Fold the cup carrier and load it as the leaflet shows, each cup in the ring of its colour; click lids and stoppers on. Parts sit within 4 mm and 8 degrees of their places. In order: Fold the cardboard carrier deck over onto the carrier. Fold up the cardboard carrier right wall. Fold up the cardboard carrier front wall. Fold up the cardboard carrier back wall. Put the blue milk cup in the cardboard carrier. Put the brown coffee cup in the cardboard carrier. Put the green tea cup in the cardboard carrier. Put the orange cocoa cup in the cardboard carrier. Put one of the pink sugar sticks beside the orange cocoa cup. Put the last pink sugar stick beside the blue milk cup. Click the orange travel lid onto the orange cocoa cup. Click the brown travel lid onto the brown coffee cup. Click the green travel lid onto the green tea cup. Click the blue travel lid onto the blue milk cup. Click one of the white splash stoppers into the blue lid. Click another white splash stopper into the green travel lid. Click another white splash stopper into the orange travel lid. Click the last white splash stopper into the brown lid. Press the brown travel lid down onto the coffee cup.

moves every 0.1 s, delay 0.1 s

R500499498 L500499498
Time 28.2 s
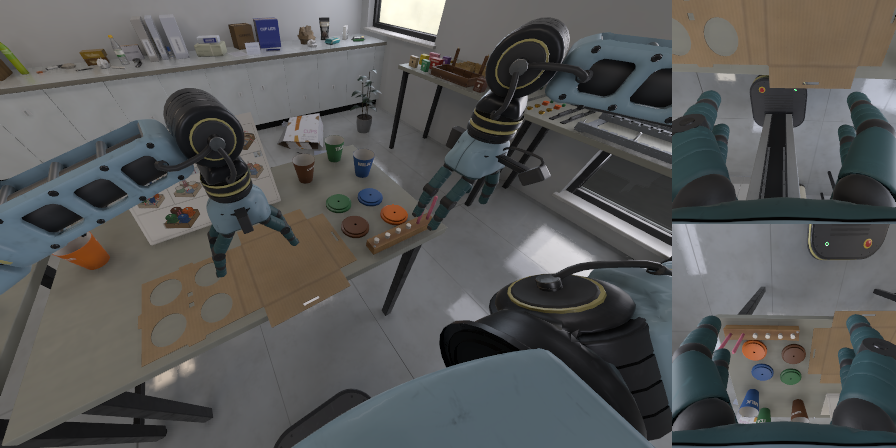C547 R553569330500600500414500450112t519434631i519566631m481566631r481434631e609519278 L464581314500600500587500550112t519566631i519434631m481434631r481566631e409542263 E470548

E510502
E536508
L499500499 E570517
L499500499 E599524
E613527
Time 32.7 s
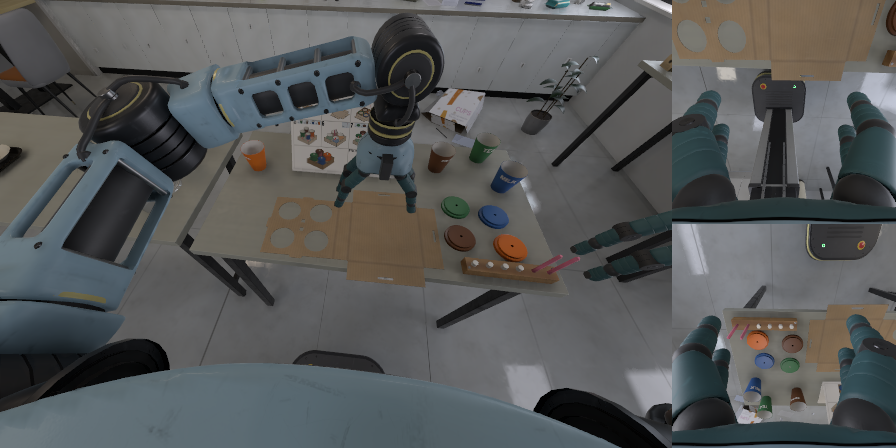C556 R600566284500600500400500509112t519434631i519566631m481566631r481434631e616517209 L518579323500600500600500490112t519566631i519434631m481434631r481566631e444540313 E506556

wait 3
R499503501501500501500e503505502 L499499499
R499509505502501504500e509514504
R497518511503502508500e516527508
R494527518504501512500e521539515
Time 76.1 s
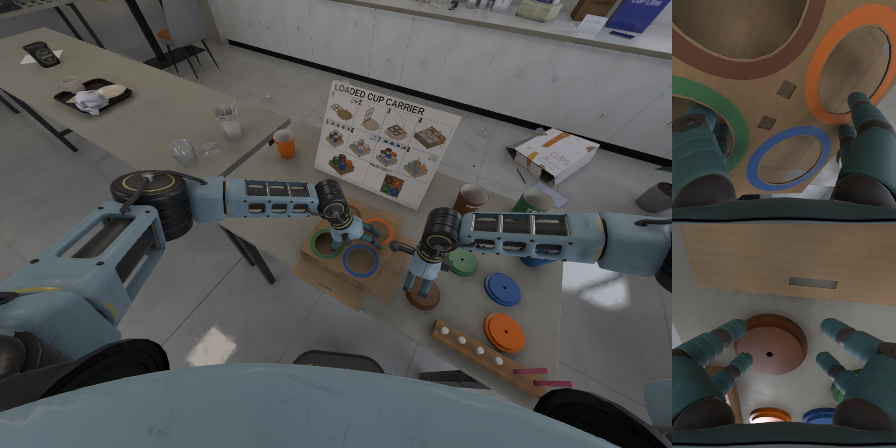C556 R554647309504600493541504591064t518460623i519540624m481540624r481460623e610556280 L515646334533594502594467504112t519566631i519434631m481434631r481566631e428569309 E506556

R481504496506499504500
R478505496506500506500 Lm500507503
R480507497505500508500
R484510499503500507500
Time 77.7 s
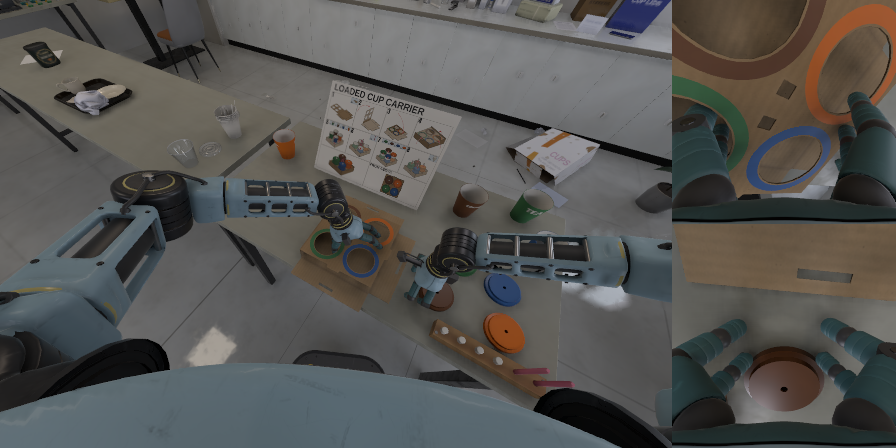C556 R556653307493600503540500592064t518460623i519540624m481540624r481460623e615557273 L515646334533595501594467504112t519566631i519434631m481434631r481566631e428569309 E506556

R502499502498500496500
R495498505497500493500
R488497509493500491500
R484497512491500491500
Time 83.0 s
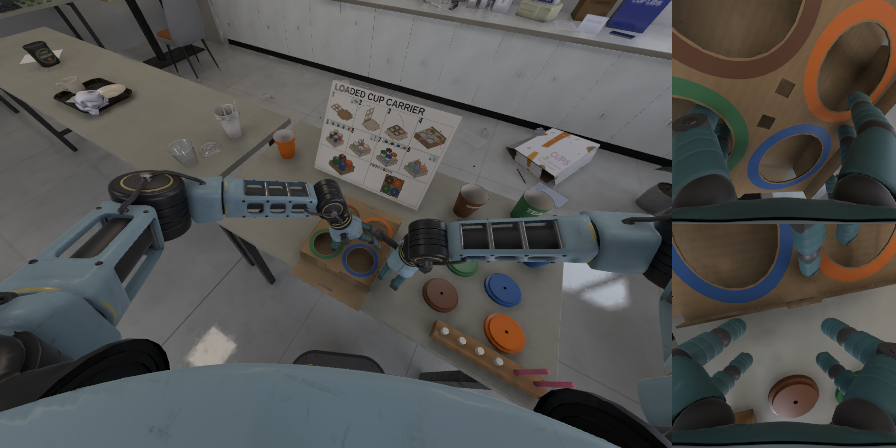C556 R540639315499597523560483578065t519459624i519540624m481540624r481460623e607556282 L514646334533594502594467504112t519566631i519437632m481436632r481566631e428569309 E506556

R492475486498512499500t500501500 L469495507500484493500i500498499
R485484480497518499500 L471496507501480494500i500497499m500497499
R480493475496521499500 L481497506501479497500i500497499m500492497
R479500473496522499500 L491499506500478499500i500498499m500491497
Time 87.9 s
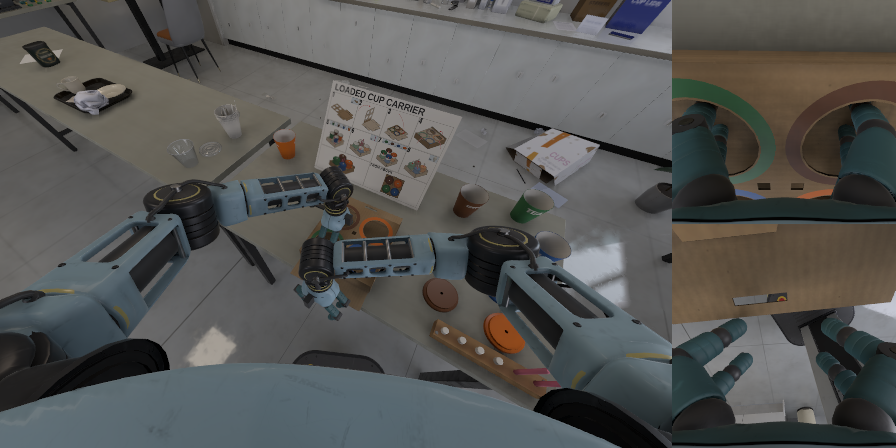C556 R491652295500600491584496446064t519460624i519540624m481540624r481460623e566583293 L500652347500600500547500588112t519566631i519433631m481433631r481566631e438575308 E506556

R504499506502501502500 Li500504502m500505502
R505498505504501505500t500499500 L500511498
R505497505507501508500 Lm500505502
R506496505508500509500t501499500
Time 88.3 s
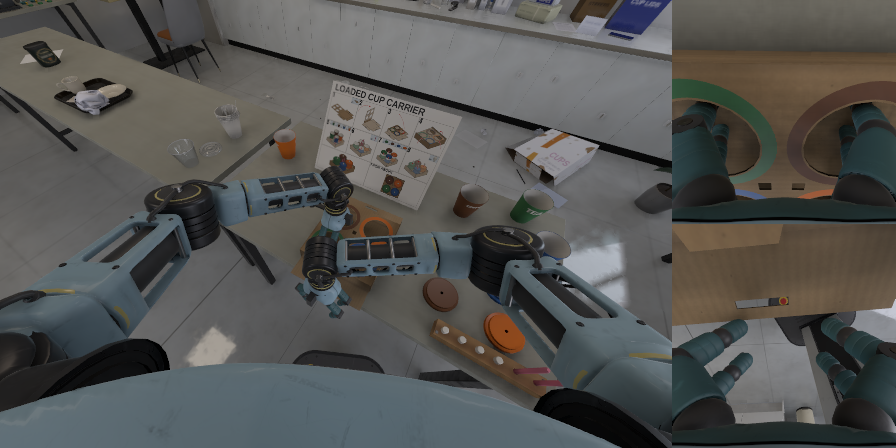C555 R492652296497600493585498447064t518461624i519540624m481540624r481460623e568582293 L500652347500600500547500588112t519567631i519434631m481434631r481567631e438575309 E506556

R506496506509497509500 Lt500496502r500496502
R506495505508495508500t501499500 Lt500495502
R505494504508494506500
R504492502508493503500 Lr500495502
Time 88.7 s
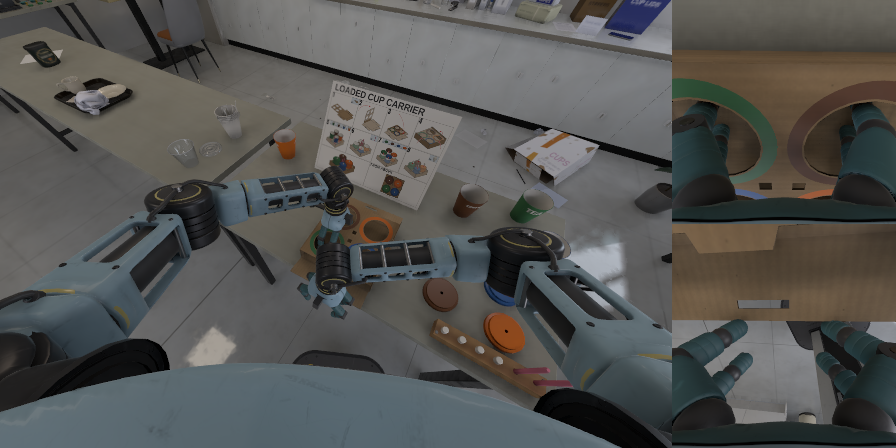C555 R493651296487599501586512451064t518461624i519540624m481540624r481460623e575582292 L500652347500600500547500588112t519567631i519434631m481434631r481567631e438575309 E506556

R504491502508491501500 Lm500504502
R504490503509491498500i500499499 Lr500494502
R505489505510492496500e498488508 Lt499494502
R506489508510493495500
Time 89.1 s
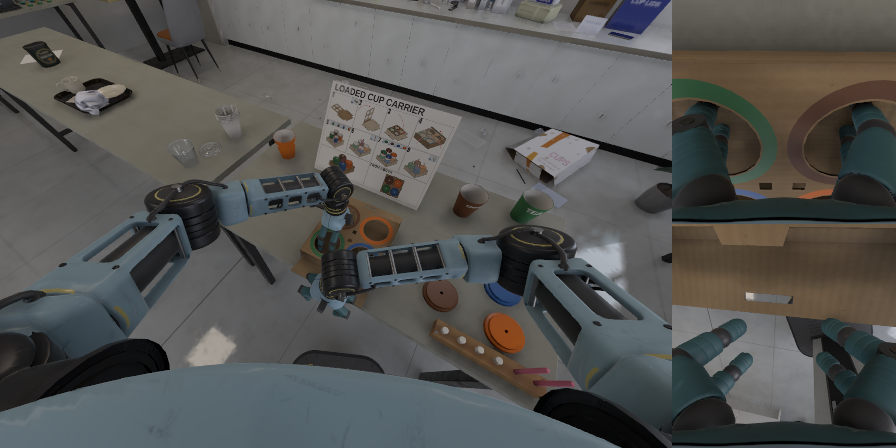C556 R493648296484598508589518459065t519460624i519540624m481540624r481460623e577580292 L500652347500600500547500588112t519567631i519434631m481434631r481567631e438575309 E506556

R507489512510495496500 Lr500494502
R508489516508496497500
R509491519 Li500502501
R511493521i500501502 Lr500493502
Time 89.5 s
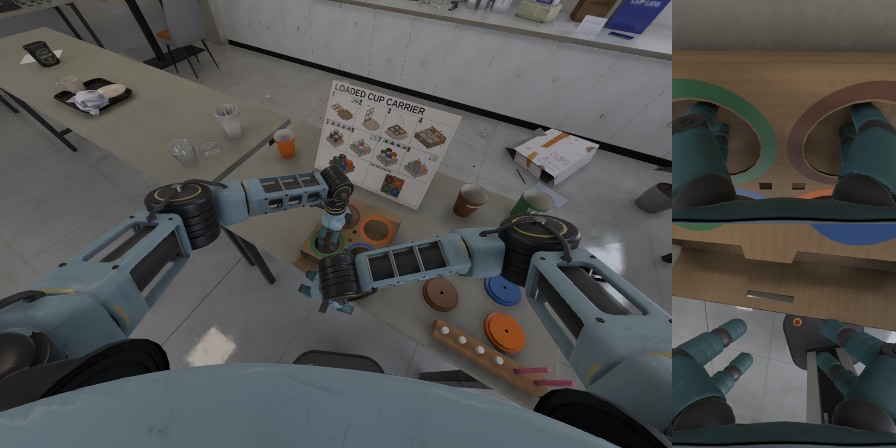C555 R495643298488598518592518465064t519460624i519539622m481540624r481460623e576576295 L500651347500600500547500588112t519567631i519434631m481434631r481567631e438575309 E506556

R511496521 Lt499494502
R510496518 Lr500493503
R508497516 Li500503502
R506499511 Lr500494503
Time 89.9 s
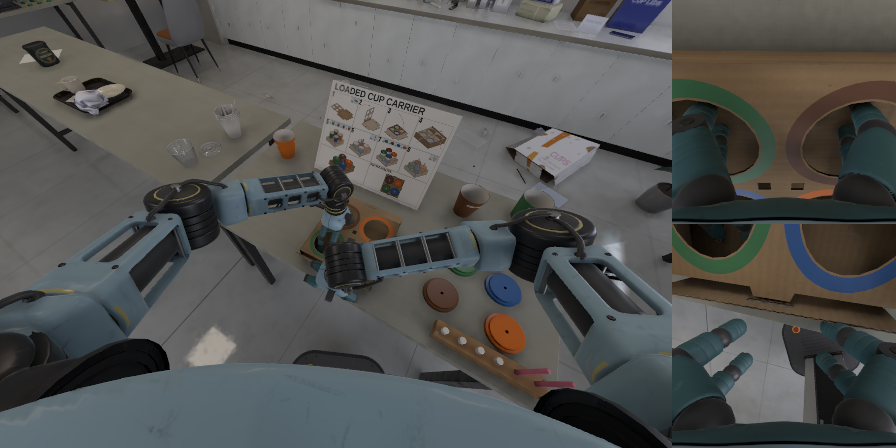C556 R498641304488597520593518467064t519460624i519539624m481540624r481460623e579574295 L500651347500600500547500588112t518566631i519433631m481433631r481566631e438575308 E506556

R504500507 Lt500494503
Li500504501
Li500504501
Ri500502500 Lm500505501
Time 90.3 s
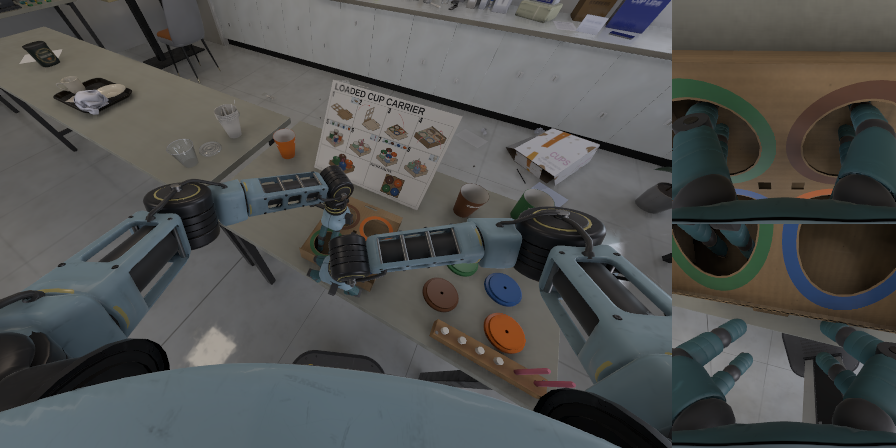C556 R499641306488597520593518467064t519460624i519539624m481540624r481460623e581573295 L500651347500600500547500588112t519566631i519434631m481434631r481566631e438575308 E506556

hold
R501500501 Lt499494502r500493502
R499498498
R497495495 L499510498
R496484493 L500503498m500505502
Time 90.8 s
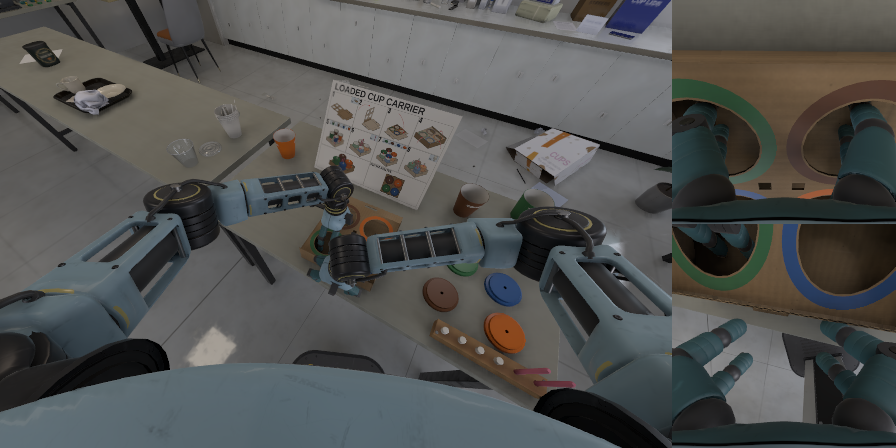C556 R499641306488597520593518467064t519460624i519540624m481540624r481460623e581573295 L500651347500600500547500588112t518566631i519433631m481434630r481566631e438575308 E506556

R499474493 L501496497
R512470493i500499500 L503495493500504500500t500494501
R528473493i500499500 L506496488500508500500t500495501m500504502
R546480493 L508497483500511500500t500498500i500501500m500499500r500499500
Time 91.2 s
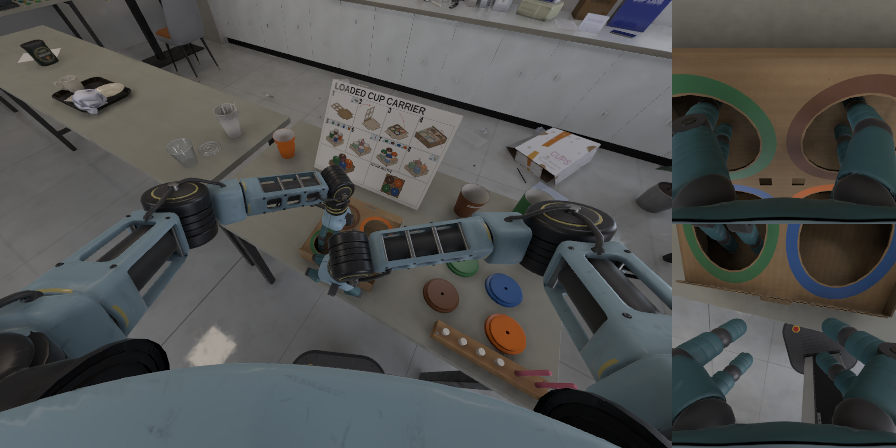C556 R500633303488597520593518468065t519460624i519541624m481540624r481460623e582570294 L501650345500600500549500587109t518561633i519436632m481437632r481561633e437574307 E506556

R558485496 L510498481500513500500t500503499i500498499m500497499r500504499
R564489503 L511499481500513500500t500505499m500496499r500505499
R565491512 L510500483500514500500t500505499r500505499
R561493523498502498500 L508500486500514500500
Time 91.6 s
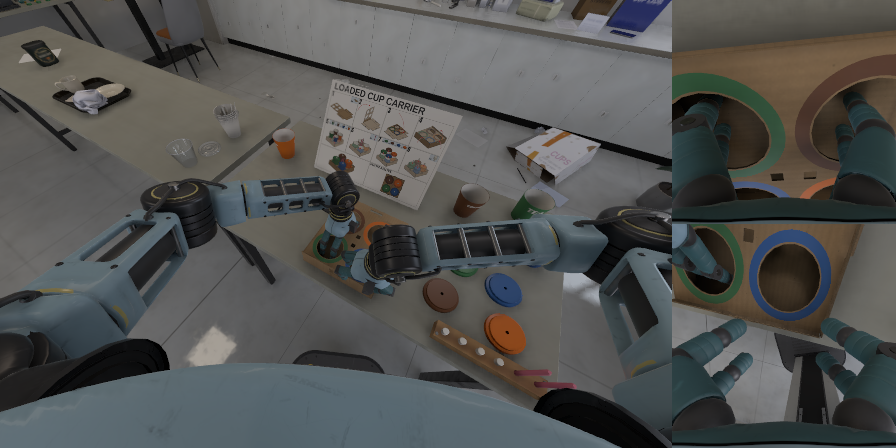C556 R518628303488597520593519468065t519460624i519540624m481540624r481460623e598565288 L504650339500600500561500580112t518564632i519435631m481435632r481564632e437574308 E506556

R556495534497504497500 L505500490500515500500r500501499
R548496545496507495500e515483488 L504500492500516500500i500499500
R541498552496508494500 L503500494500516500500
R535501557496509494500 L502500495500511500500
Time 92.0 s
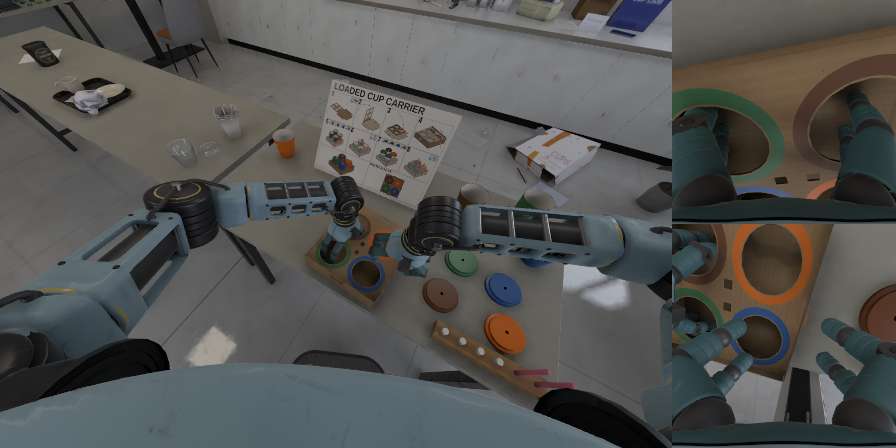C556 R536626315491598517592514463064t519460624i519540624m481540624r481460623e611559278 L505650336500600500574500568112t518566631i519434631m481434631r481566631e437574308 E506556

R530505559495509494500 L500500497
R523512560495509495500 L498500500500497500500
R516519561495509495500 L497501503500490500500
R511524561496509495500 L496501505500485500500
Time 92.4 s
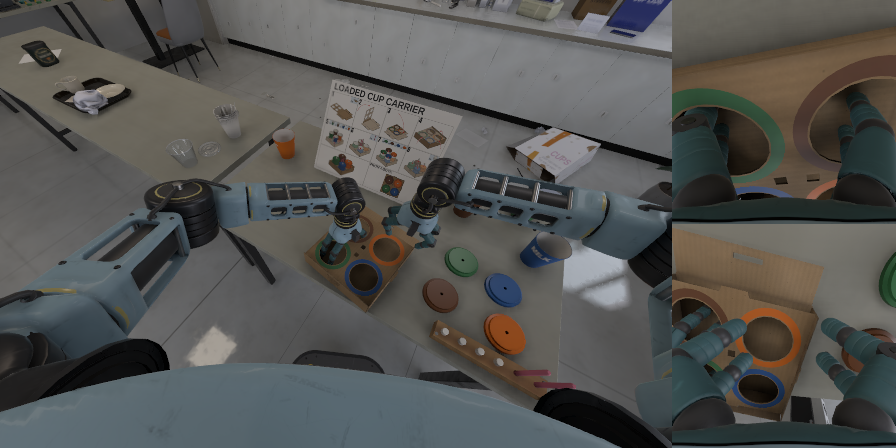C556 R547629335499599511588506453064t519460624i519540624m481540624r481460623e607557281 L506650336500600500577500564112t518566631i519434631m481434631r481566631e438574308 E506556

R508526561496509494500 L496502505500485500500
R507528559496508495500 L496504503500489500500
R506530554497507495500 L498508501
R505531542498505497500 L499509499
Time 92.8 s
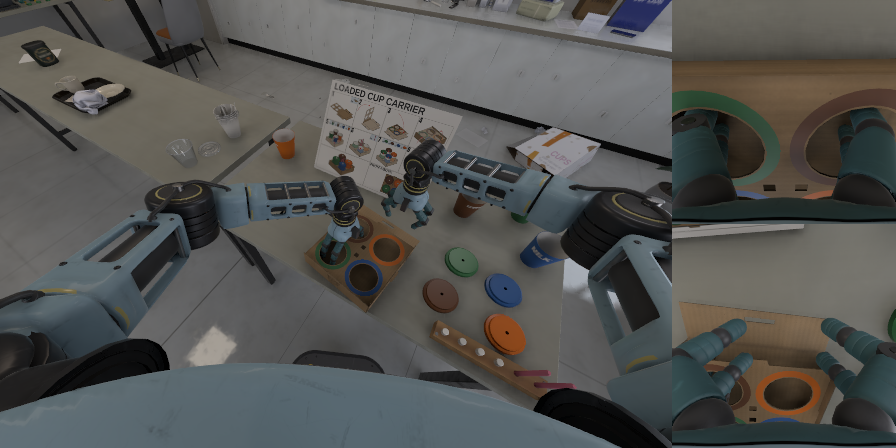C556 R550637355505600504583498445064t519460624i519540624m481540624r481460623e593561291 L505651337500600500566500575112t518566631i519434631m481434631r481566631e438574307 E506556

R503529529 L499511499m500501500
R502522516 Lt501500500
hold
hold
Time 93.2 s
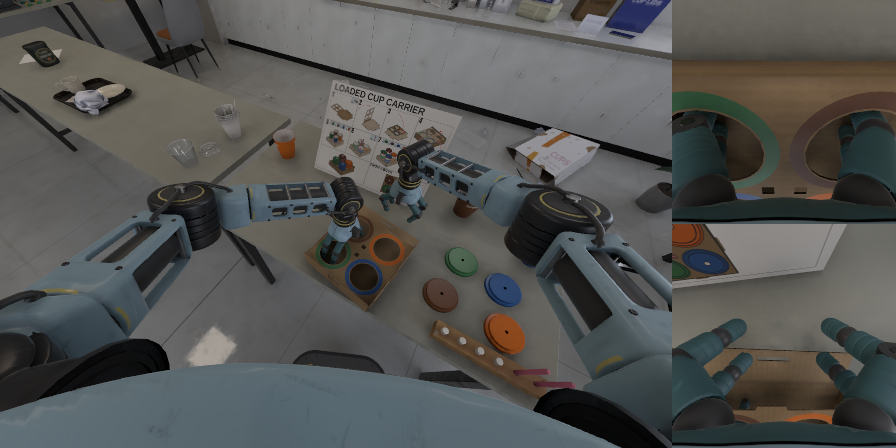C556 R552646365507600502581496442064t519460624i519540624m481540624r481460623e578567297 L505652338500600500566500575112t518566631i519433631m481432631r481566631e439575308 E506556

Li500502501m500503501
hold
Lr500499501
Lt501499500i500503501
Lm500504501
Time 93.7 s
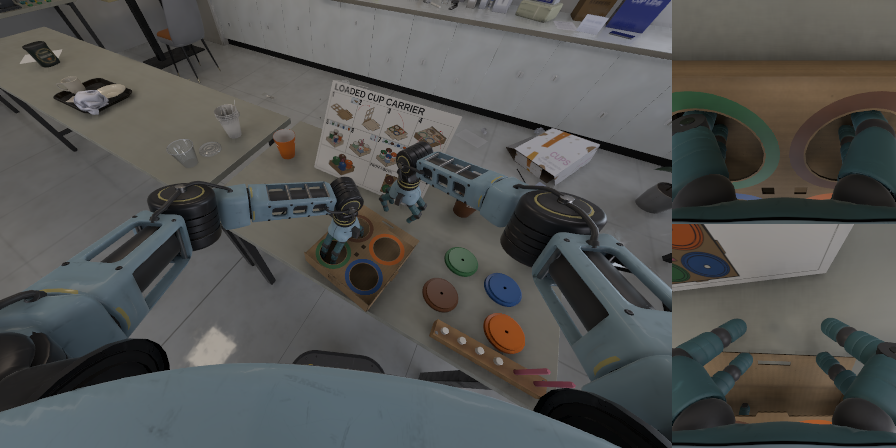C556 R552647366507600503581496442064t519460624i519540624m481540624r481460623e576568298 L505652338500600500566500575112t519566631i519433631m481433630r481566631e439575308 E506556

R499501500
Lm500504502
Li500504501m500504502
Lm500505502
Lm500505502
hold
Li500504502
R501504498 L499510499m500505503r500498501
R503513496 L499511499m500506503
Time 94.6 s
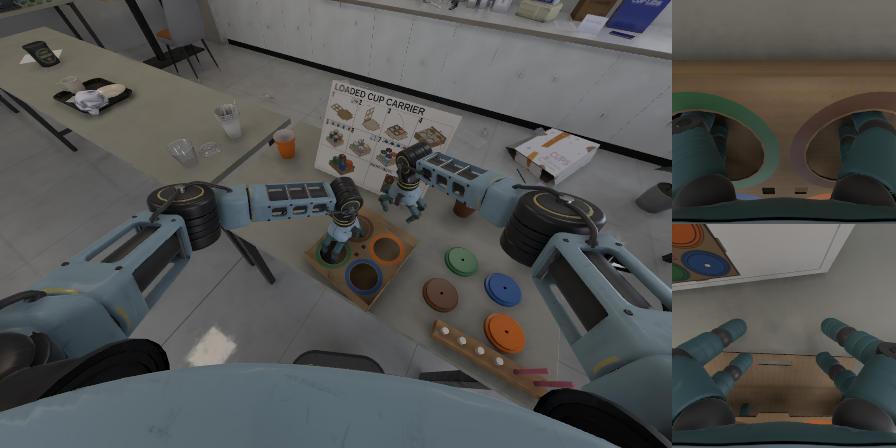C556 R551647366507600503581496442064t519460624i519540624m481540624r481460623e576568298 L505652338500600500566500575112t519567631i519433630m481433630r481567631e438575308 E506556

R504517494 Lt500498501
R502516494 Li500505502r500498501
R498510494
R495505494 Lm500507502
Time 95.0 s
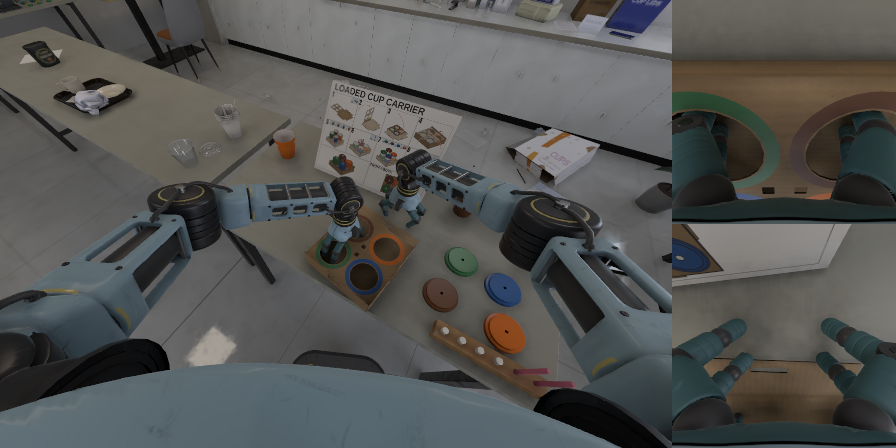C556 R552652364507600503581496442064t519460624i519540624m481540624r481460623e577570297 L505652338500600500566500575112t518566631i519433631m481433631r481567631e439575308 E506556

R494502493
R494501493 Lr500497501
R493501492500499501500 Lt501498501i500505503m500507503
R493500493501498503500 Li500506503m500508503
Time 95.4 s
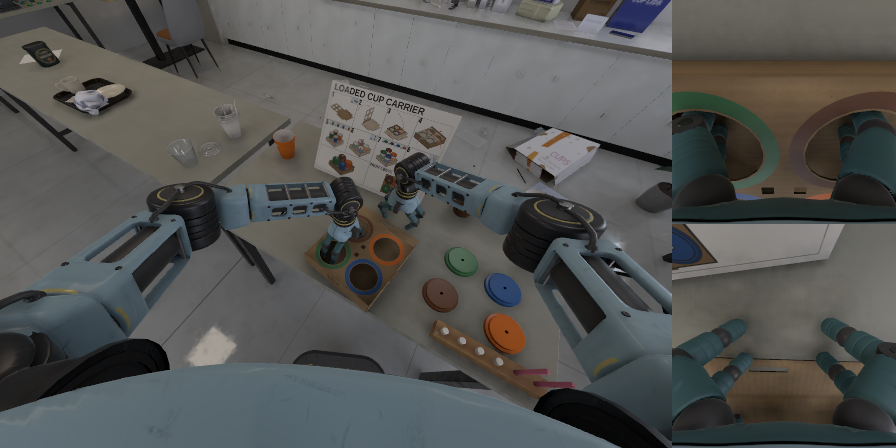C556 R551652362508600504580496441064t519460624i519540624m481540624r481460623e578570296 L505652338500600500566500575112t518566631i519433630m481432630r481566631e438575308 E506556

R494499493502497505500
R494497493504497509500 Li500508503m500510504r500499501
R494496492505499511500
R494496491505501512500 Lt501500500i500509503m500511504
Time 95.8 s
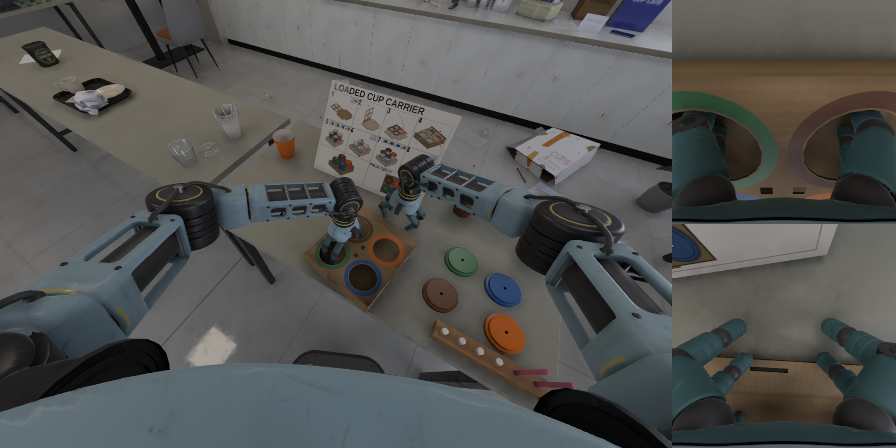C556 R551652362502600508580503440064t519460624i519540624m481540624r481461623e582570294 L505652338500600501566499575112t519565631i519432631m481432630r481565631e437575308 E506556

R494496491504504511500 Li500509503
R496495493502505509500r500499501 Li500509503m500511504r500499500
R497493495500506508500 Li500509503m500512504r500499500
R498492497498507508500 Li500509503
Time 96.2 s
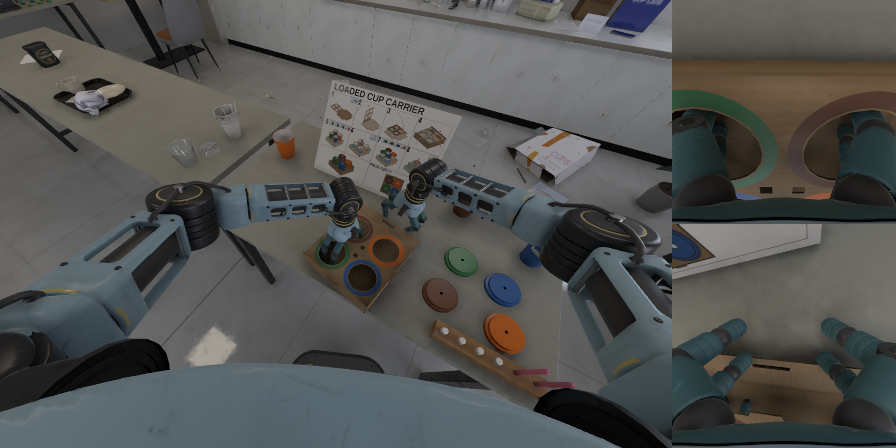C556 R551650360491599513575515436064t519460624i519540624m481542624r481460624e590570291 L505652338500600501566499575112t519566631i519433631m481433631r481565632e437575308 E506556

R497490498495508509500m500498500 Li500509503r500501500
R496489497493508509500m500497500r500501500 Lt500499501
R493488494492507508500
R490489491492505508500m500496500
